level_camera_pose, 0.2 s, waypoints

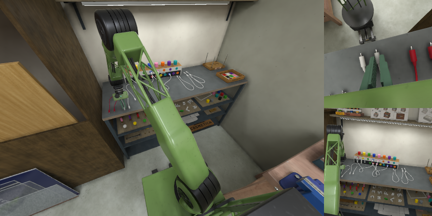R -314 645 636, 17 88 -44, -93 0 -37, 10. Base. Camera 648, 0 71 71, 100 0 0
R422661409517588456407500463010 B500500500

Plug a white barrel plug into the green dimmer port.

R422656410515590458406499465000
